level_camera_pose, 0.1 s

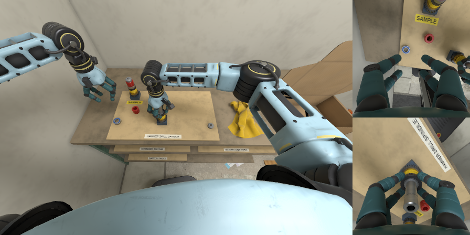R -77 477 328, 0 100 0, -67 0 -74, 22, tips 19 -19 130, 19 19 131, -19 19 130, -19 -20 130. L -302 380 345, 0 100 0, 99 0 15, 39, tips 18 28 131, 19 -27 131, -19 -27 131, -19 27 131. Base. Camera 585, 0 85 53, 100 0 0
R481619332500600500433500426022t500500500i500500500m500500500r500500500 L425595336500600500599500515039t500500500i500500500m500500500r500500500 B500500500

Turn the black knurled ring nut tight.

R481619332500600500405500468007t499504499i500490497m501491497r501510497 L425595336500600500599500515038
